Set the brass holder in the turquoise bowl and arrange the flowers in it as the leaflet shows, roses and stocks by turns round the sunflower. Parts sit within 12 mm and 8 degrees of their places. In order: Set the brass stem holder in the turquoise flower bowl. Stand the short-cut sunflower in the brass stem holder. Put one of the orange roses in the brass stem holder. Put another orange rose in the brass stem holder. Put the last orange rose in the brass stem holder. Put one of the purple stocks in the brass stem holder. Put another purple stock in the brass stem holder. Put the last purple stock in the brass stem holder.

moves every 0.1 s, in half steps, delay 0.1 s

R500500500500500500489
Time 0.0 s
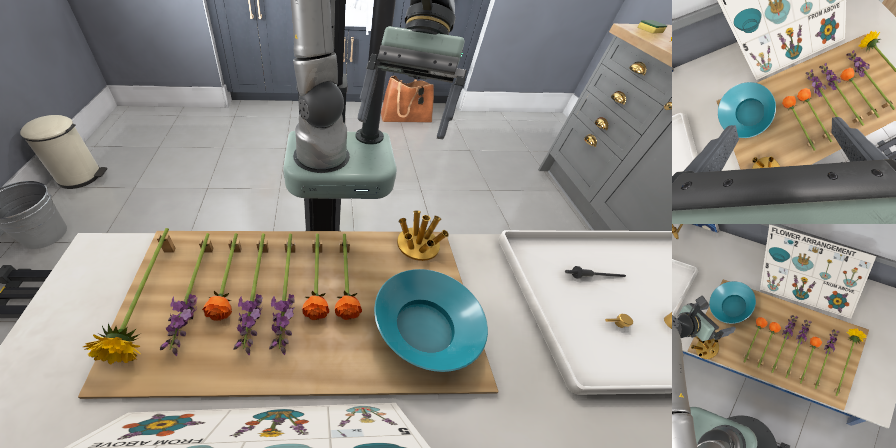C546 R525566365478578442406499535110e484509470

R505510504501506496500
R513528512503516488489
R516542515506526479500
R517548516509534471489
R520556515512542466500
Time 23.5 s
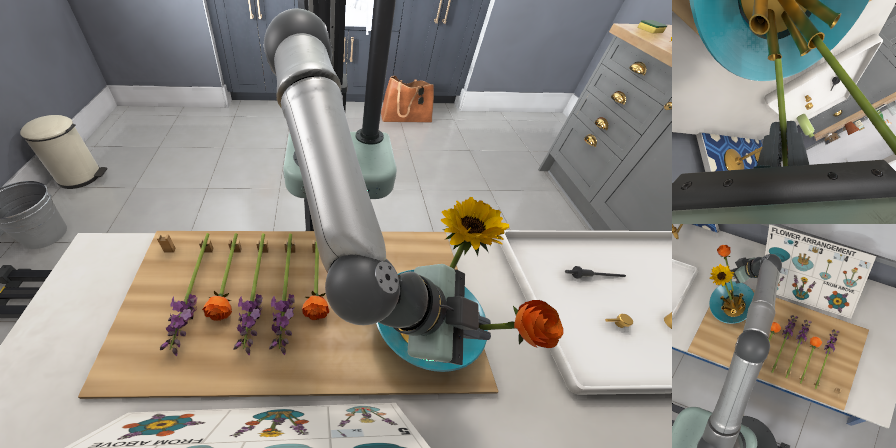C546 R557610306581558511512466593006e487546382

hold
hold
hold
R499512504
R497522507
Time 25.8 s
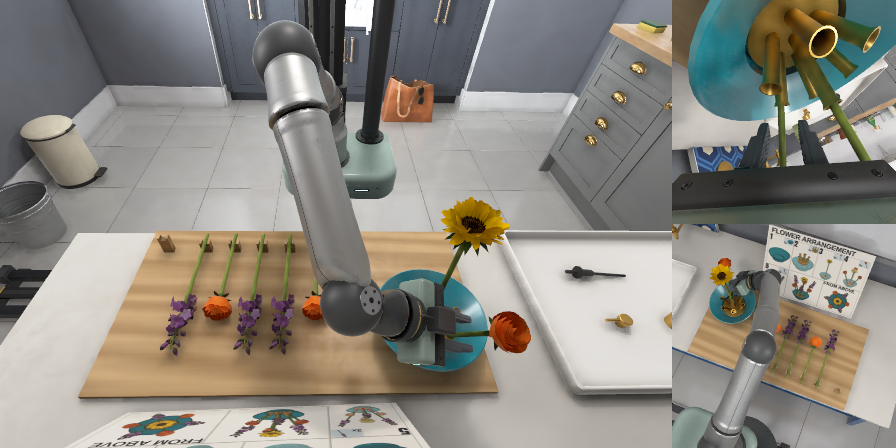C546 R554624312581557512510467594032e482548381

R426484502512512513500
R418486506523522529500
R416492516532530539500
R414502526538536545500
R416508544541538549500
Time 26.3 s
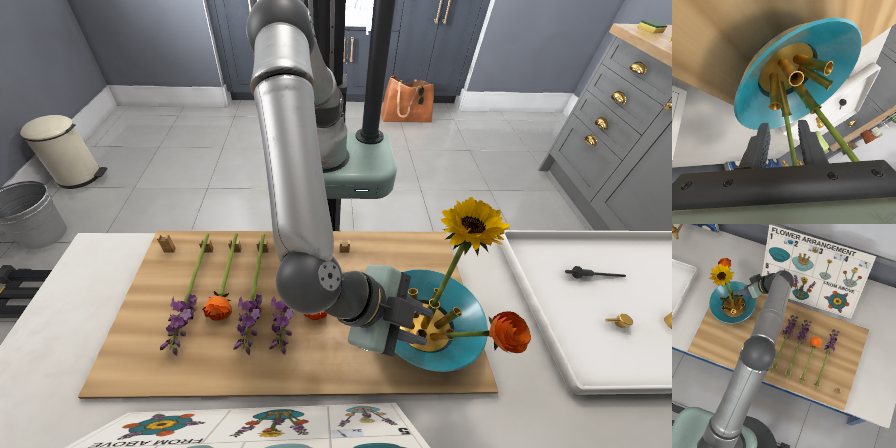C546 R532622314568572510536454581032e483538390

R416516559543538549500
R413522577545538548500
R411522592543538548500
R414520597541538549500
R421518595539536548500
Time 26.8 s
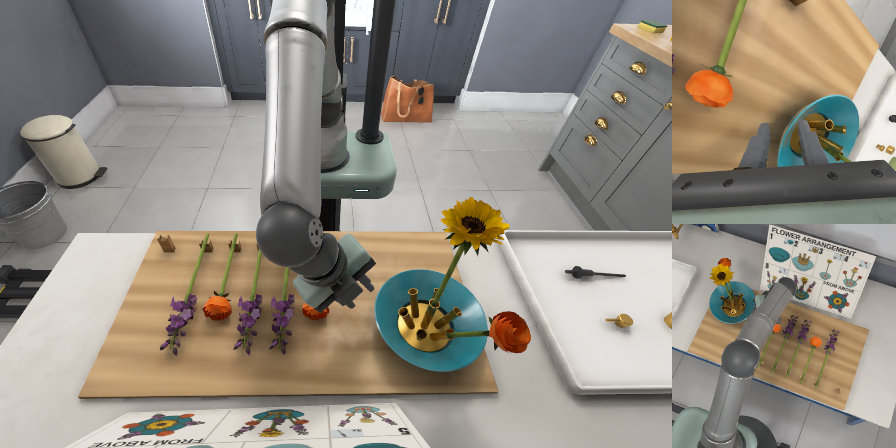C546 R508626335537590524581456539032e490528400

R433516581537532543500
R447514563531528536500
R464516546523522529500
R478516532517516522500e521506491
R490512515510508513500
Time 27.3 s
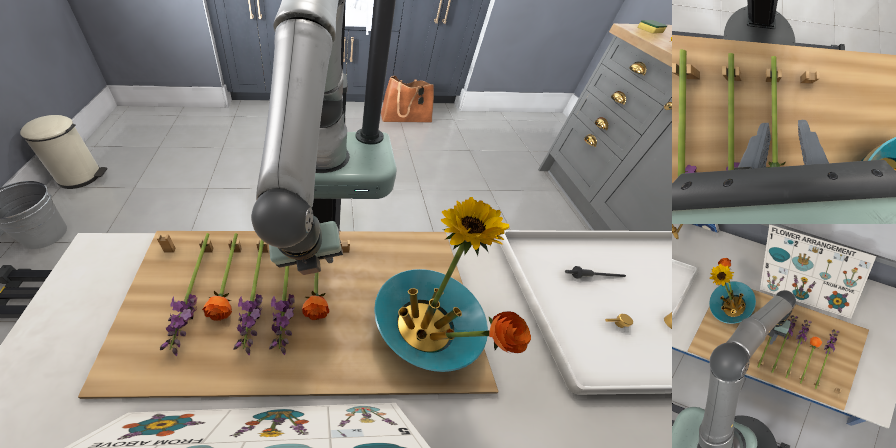C546 R494631353515589542598481505032e494527401

hold
R497500501
R500500500
R502504501
R502520505
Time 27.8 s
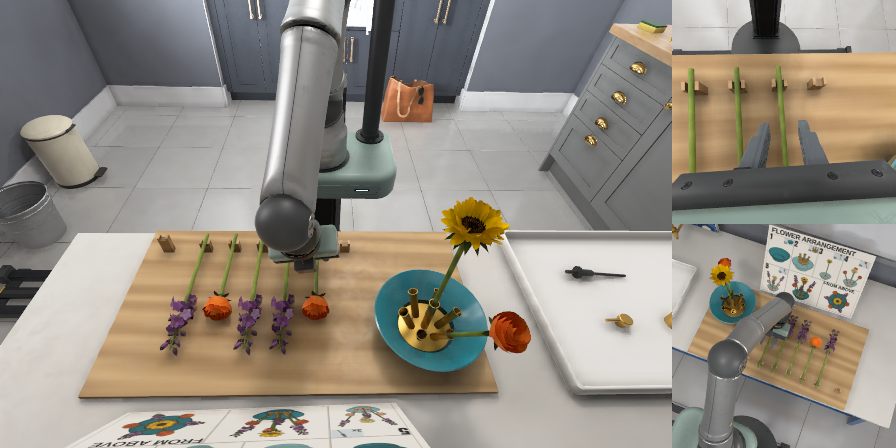C546 R493632354513589545599484502032e495527401

R503536510
R502538512
R503532510
R503528510
R501522507
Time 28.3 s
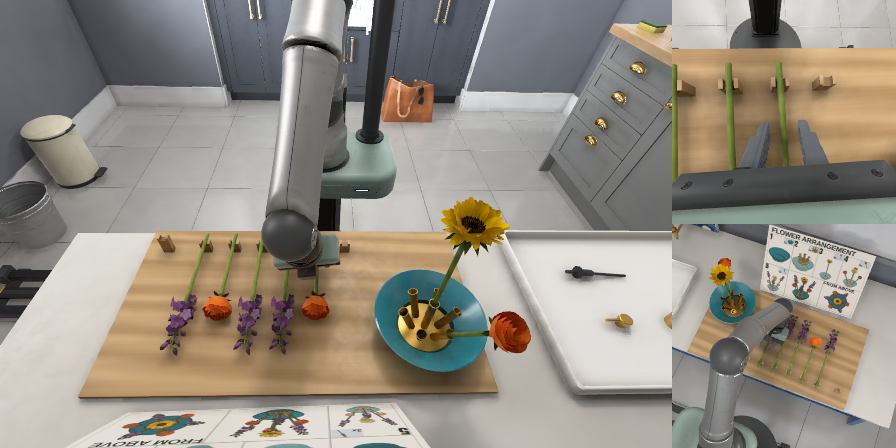C546 R493641357513588545599484502032e495530398

R501512503
hold
hold
R500500500500500500468
hold
hold
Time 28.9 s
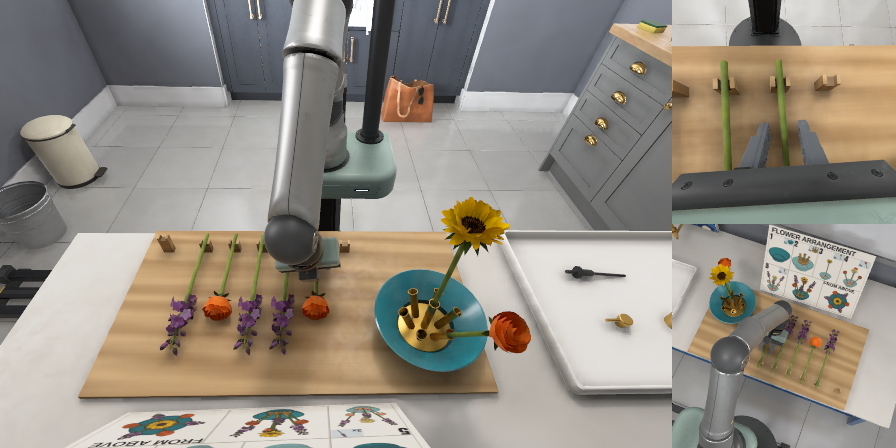C546 R494643357513588545599484502012e495530397

hold
hold
hold
R504478500497498497500
R510458497491492494500
R524452494481480488500
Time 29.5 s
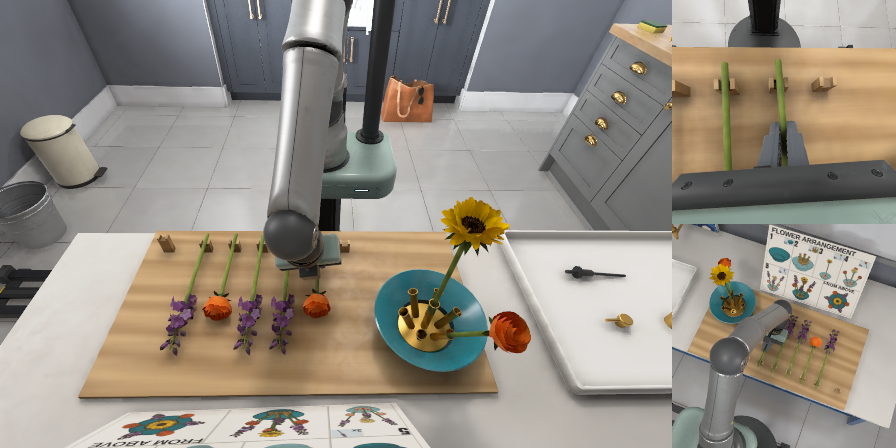C546 R495638357514590542598482506006e495527401

R541454490472470478500
R552452489464462472500
R559452487461458469500
R566454486459456468500
R569454485457456468500
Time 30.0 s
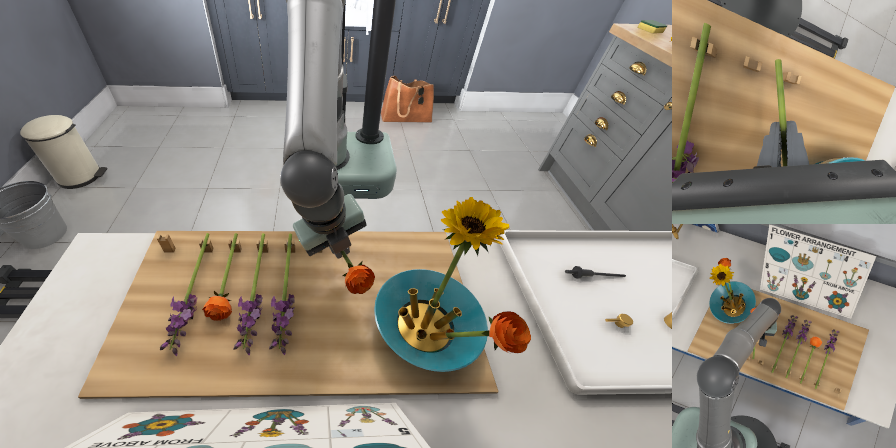C546 R510625354527595517581468549006e493517417

R571454483456456469500
R573458484456454471500
R578460484454454471500
R578462482454456471500
R580468483453456472500
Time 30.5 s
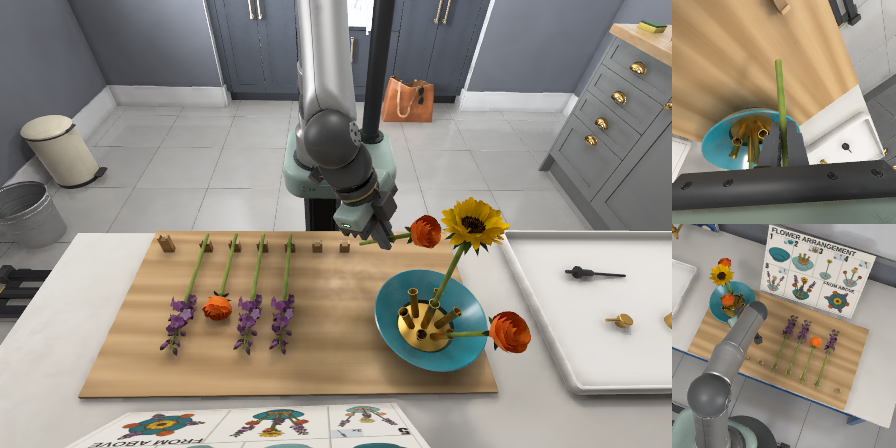C546 R531613349550586494543482589006e491513428

R585474482450454474500
R582480483450456475500
R575486485453460477500
R562494486461466480500
R548500487465470484500
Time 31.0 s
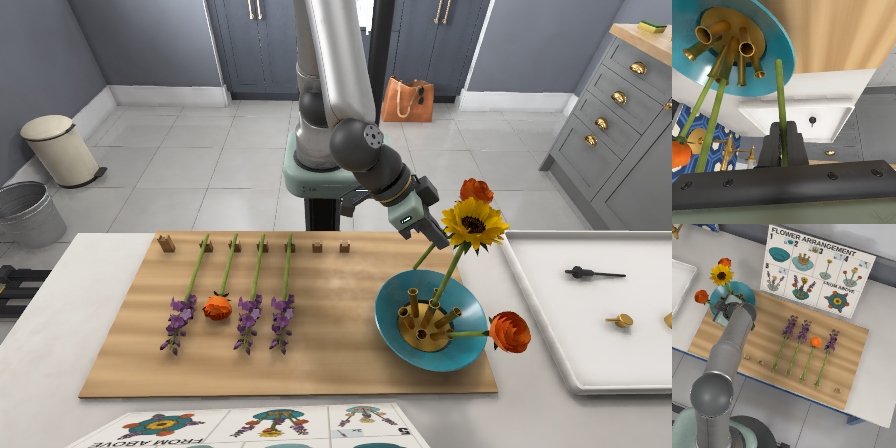C546 R552608345572568484504519598006e490515424

R532508489473476487500
R519512490481482488500
R509508495490490494500
hold
hold
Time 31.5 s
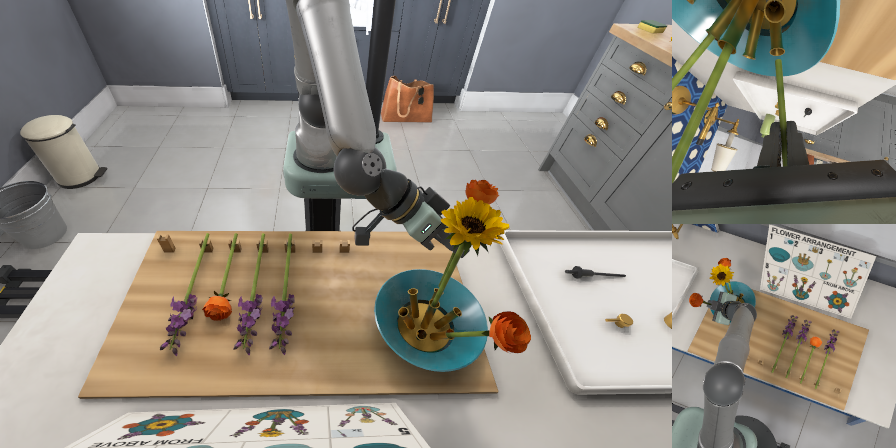C546 R557610343579559484492535593006e488517418

hold
R498510495
R496520490
R493528486
R492532488498500499500
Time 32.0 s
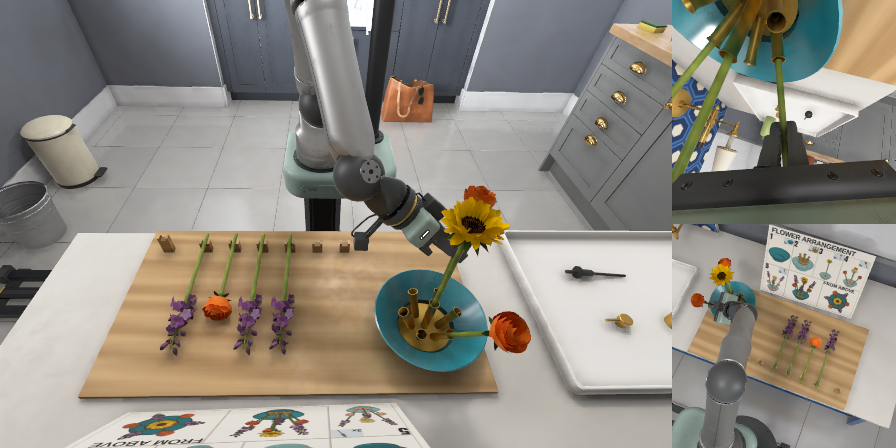C546 R556614341579559484492535593006e487519414

R493538486
R491542485e498520467
R493536486
R496526490
R496514494
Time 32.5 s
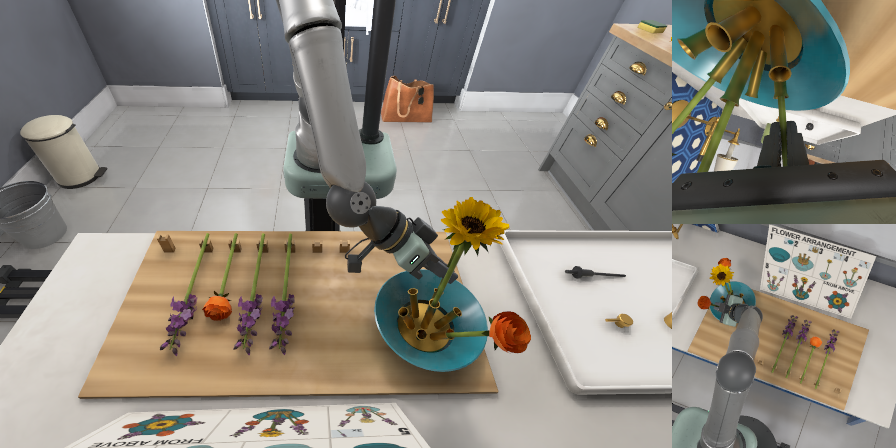C546 R554624337579559484492535593006e485524406

hold
hold
hold
R500500500500500500526
hold
hold
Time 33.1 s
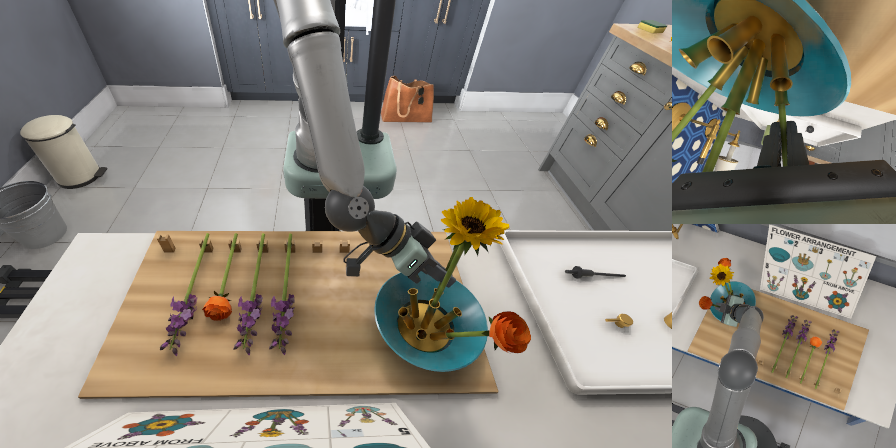C546 R554624337579559484492535593031e485525405

hold
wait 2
R478494500
R454490501502502501500
R433488501509510506500
R418488501519518512500
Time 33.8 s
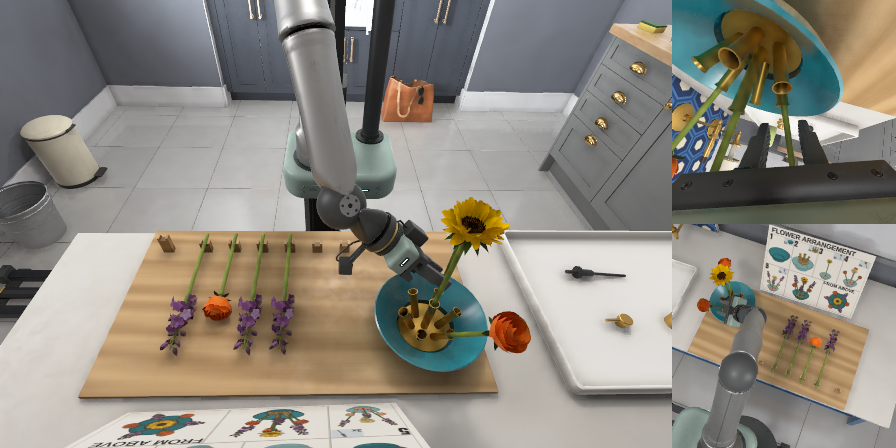C546 R547623337578560483494534594032e483522409

R402488503532530517500
R390490505540540523500
R389494509546544525500
R390498512546546525500
R389502513545546527500
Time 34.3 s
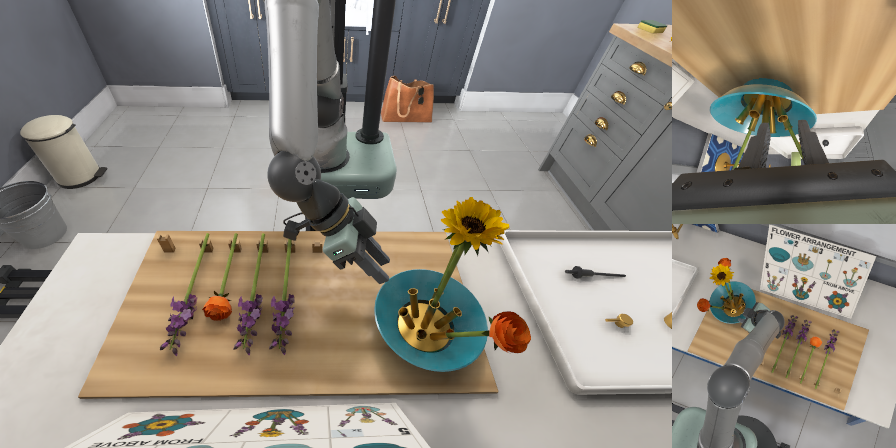C546 R518620339559579484524502597032e485517419

R389504518544548529500
R391506519542548530500
R392510521540548529500
R392514521539548531500
R393516519538548535500
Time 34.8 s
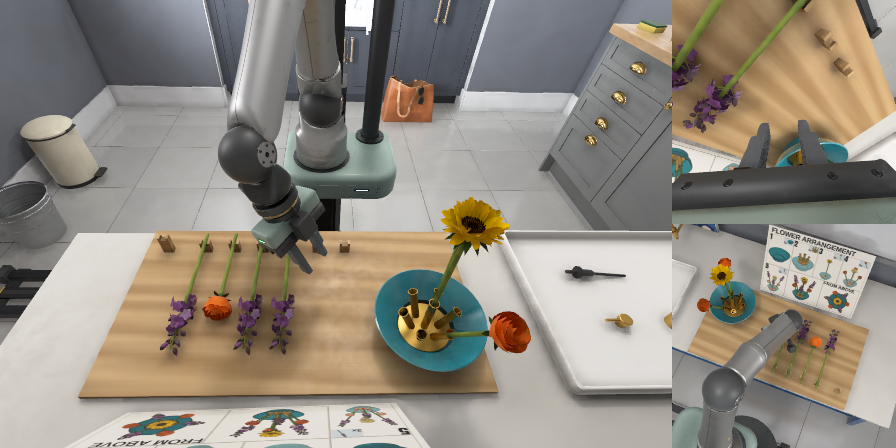C546 R487622345532595498567479571032e486517419

R397518521535548536500
R401518521535546536500
R406520518533544535500
R416522516532542532500e511534442
R431520515529536529500
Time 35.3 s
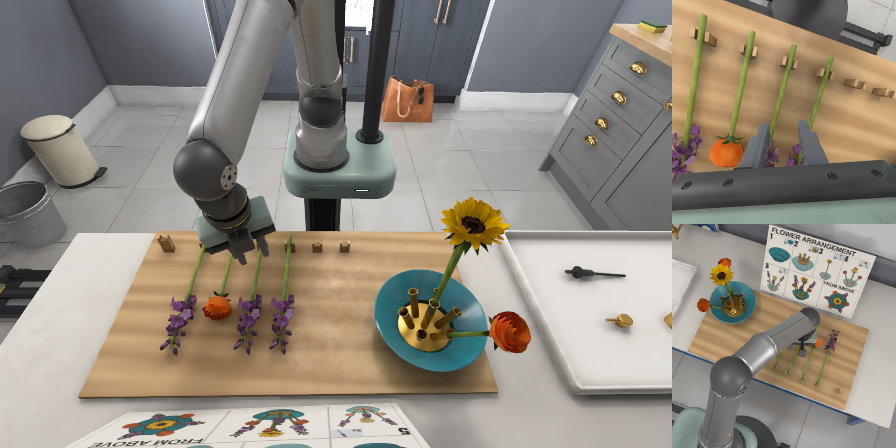C546 R460626350505597523596489527032e487524406

R450518512523530524500
R463520511519524518500
R477520508514518514500
R490512504508510507500
hold
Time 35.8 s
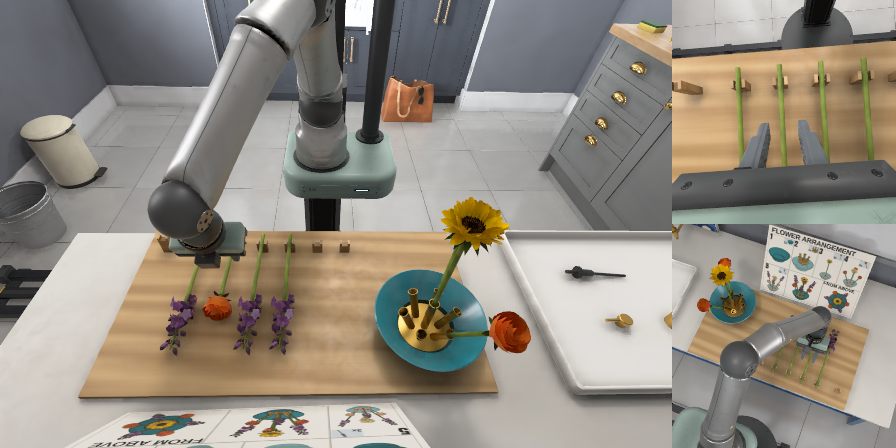C546 R449632353495591541600504503032e488531397

hold
hold
R500520504
R498538510
R498542510
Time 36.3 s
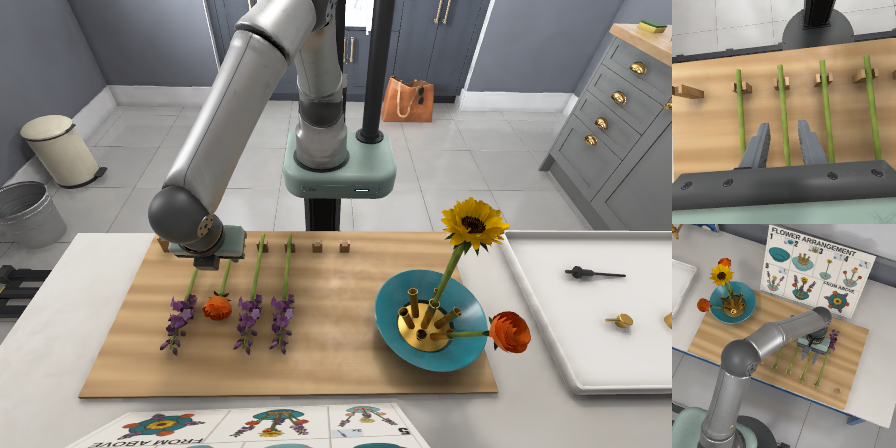C546 R449635354496591541600504502032e488532395

R499534508
R500528506
R500522506
R500512504
hold
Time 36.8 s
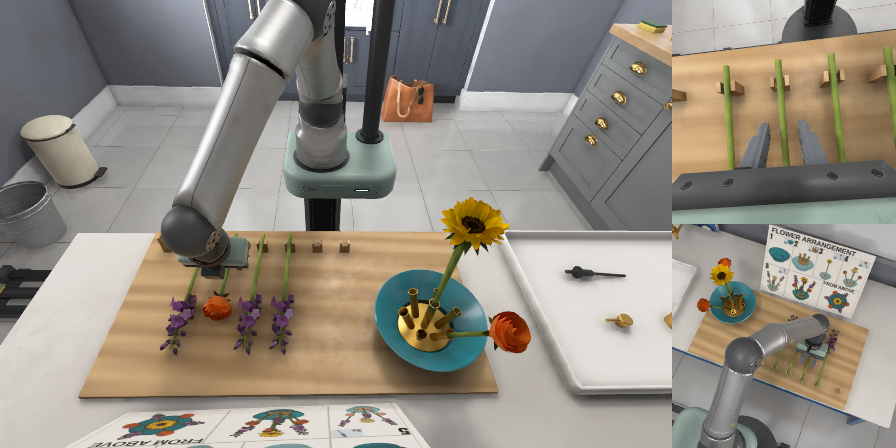C546 R448643356496591541600504502032e487534393

hold
R500500500500500500468
hold
hold
hold
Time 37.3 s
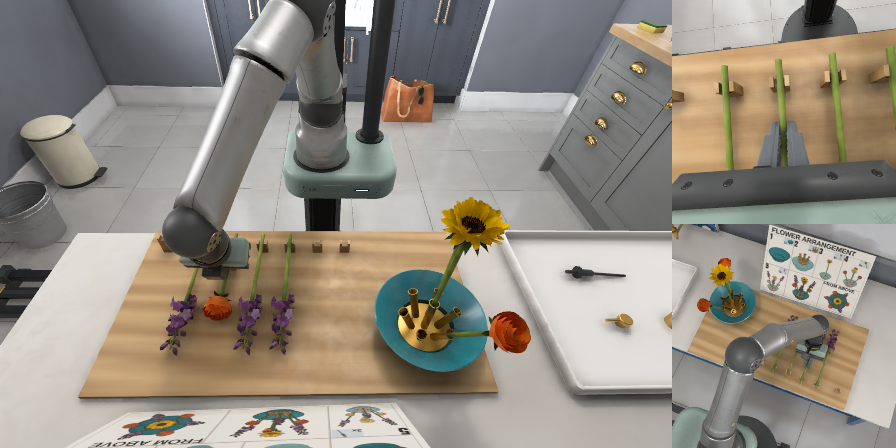C546 R448643356496591541600504502006e487534393

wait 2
R506478496496502500500
R515456489487504499500
R536452476474508500500
R556458458461512500500
R573460441451514498500
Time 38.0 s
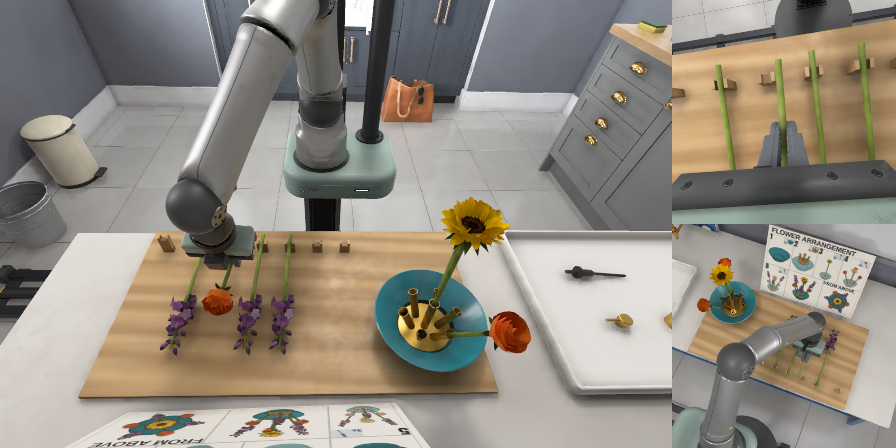C546 R456633351497597523600504495006e490525404

R584460430445514497500
R591462424443514497500
R594462421442514494500
R598462423443514492500
R602460429444514490500
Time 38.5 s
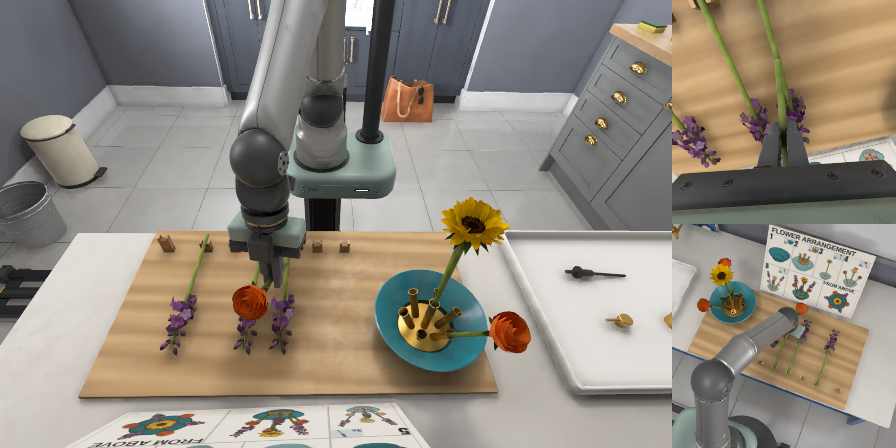C546 R481623330501596470598494482006e496516421

R606460441444514490500
R608458457442514488500
R607460474443514486500
R600464488447512487500
R586472500453510488500
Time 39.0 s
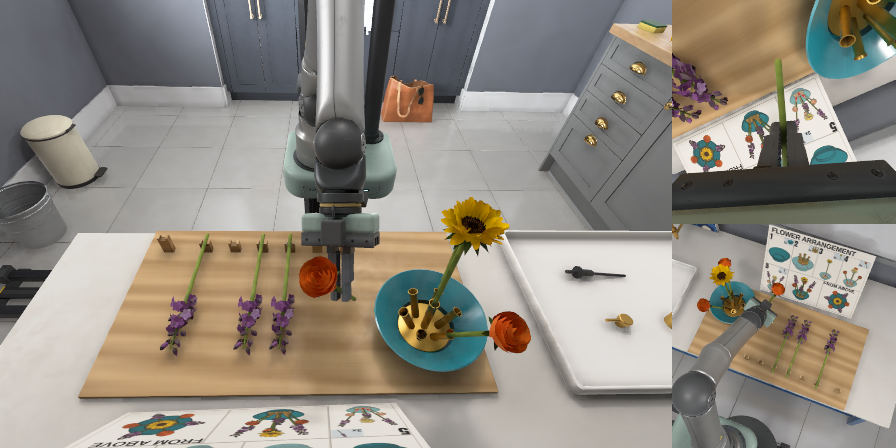C546 R510612319503567426593471478006e502513431

R569480506461510489500
R549492507469508492500
R535504505478506495500
R516504502488502497500
hold
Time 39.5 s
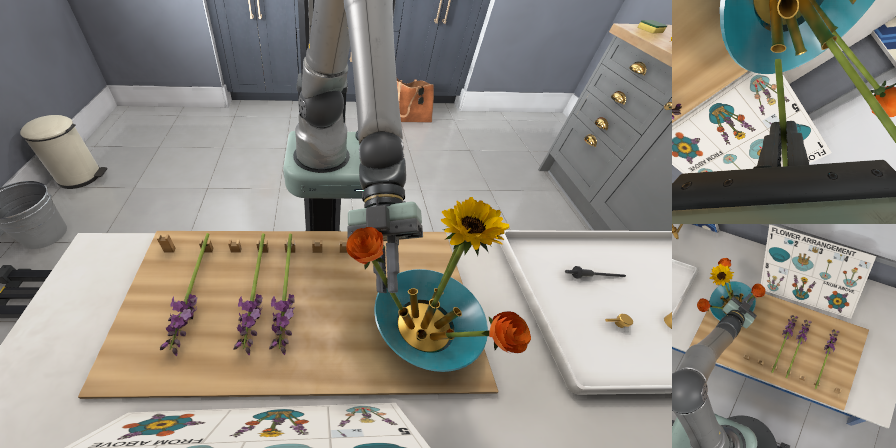C546 R523610321501546411590460481006e506514429

hold
hold
R504512500
R509524499
R513530499499500502500
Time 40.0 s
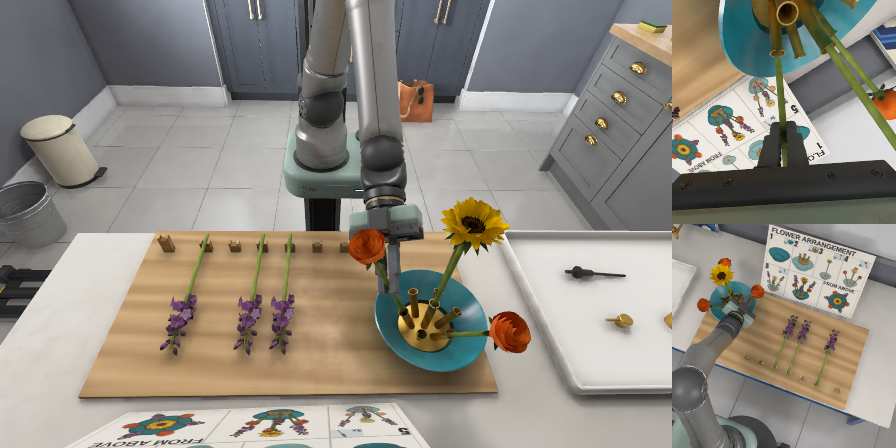C546 R523612321502546411590460481006e507515427

R514532502
R517538500
R519540501
R517536500
R513526501
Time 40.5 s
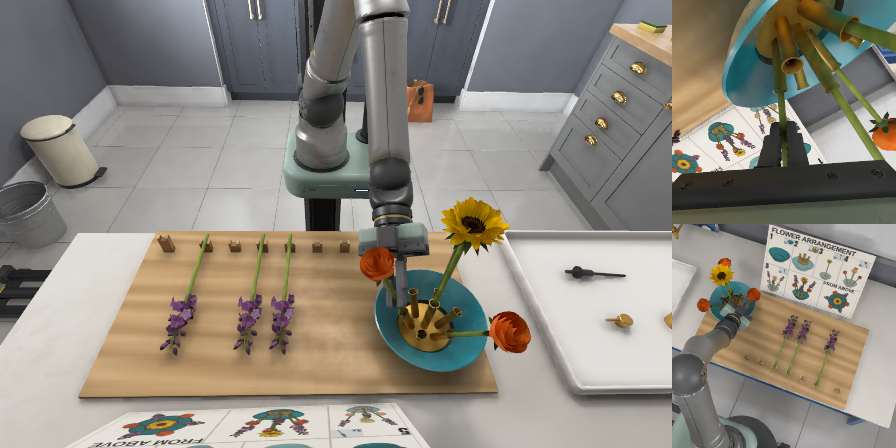C546 R528622321501545411590461481006e513519419

R506514500
hold
hold
hold
R500500500500500500526
hold
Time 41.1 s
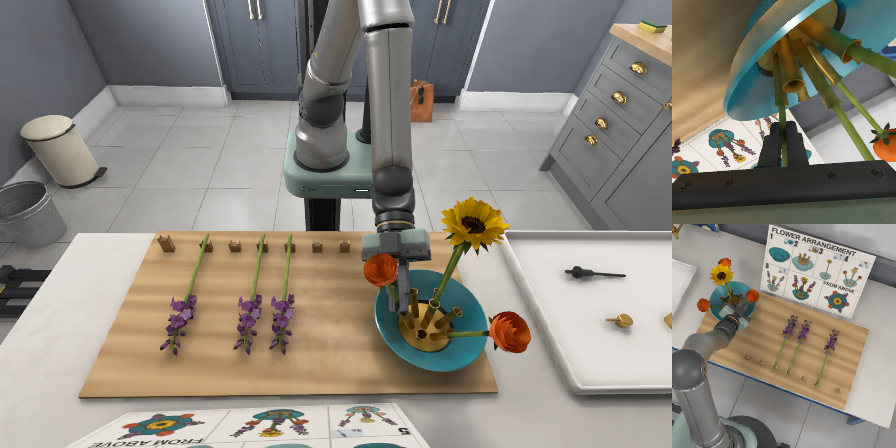C546 R529624321501545411590460481011e514520418

hold
hold
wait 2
R504498523
R505496547504500500500
R491496548518494503500
